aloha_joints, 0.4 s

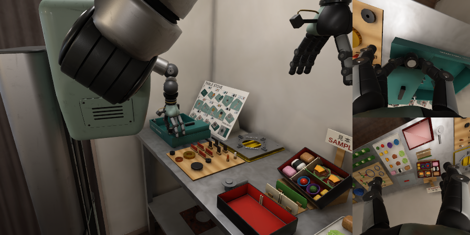R joints 140 13 -127 88 -71 49 67, 550 -103 1334, 0 0 -100, 0 100 0, 126, tips 0 -75 145, 23 74 147, 0 74 147, -23 74 147. L joints 88 99 -117 112 -64 -14 39, 285 552 946, -2 7 -100, -48 88 7, 24, tips 0 22 144, 23 -78 145, 0 -20 146, -23 -78 145. Torso joints 888. Base. Camera 99 -581 1432, 18 92 -34, 98 -20 -3
[1.539, 1.724, -2.046, 1.951, -1.121, -0.247, 0.689, 0.19, 0.000, 0.022, 0.144, 0.023, -0.078, 0.145, 0.000, -0.020, 0.146, -0.023, -0.078, 0.145, 2.444, 0.228, -2.209, 1.529, -1.242, 0.857, 1.163, 1.00, 0.000, -0.075, 0.145, 0.023, 0.074, 0.147, 0.000, 0.074, 0.147, -0.023, 0.074, 0.147, 0.888, 0.000, 0.000, 0.000]

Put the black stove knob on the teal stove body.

[1.534, 1.711, -2.049, 1.943, -1.120, -0.249, 0.694, 0.08, 0.000, -0.001, 0.135, 0.023, -0.078, 0.145, 0.000, 0.013, 0.130, -0.023, -0.078, 0.145, 2.444, 0.228, -2.210, 1.528, -1.242, 0.857, 1.163, 1.00, 0.000, -0.075, 0.145, 0.023, 0.074, 0.147, 0.000, 0.074, 0.147, -0.023, 0.074, 0.147, 0.888, 0.000, 0.000, 0.000]
